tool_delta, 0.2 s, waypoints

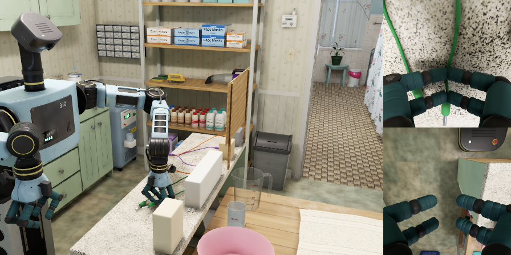R -368 512 745, 0 100 0, 33 0 94, 22, tips 19 -20 109, 19 19 109, -19 19 109, -19 -19 109. L -114 694 1142, -3 100 -5, 81 -1 -59, 0, tips 19 5 108, 19 -6 108, -19 -6 107, -19 6 107. Base. Camera 1563, 0 33 94, 100 -1 0

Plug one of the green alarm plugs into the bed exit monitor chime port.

R500500500500500500501t500500500i500500500m500500500r500500500 L499500486500500500500t500495496i500508494m500506495r500494495
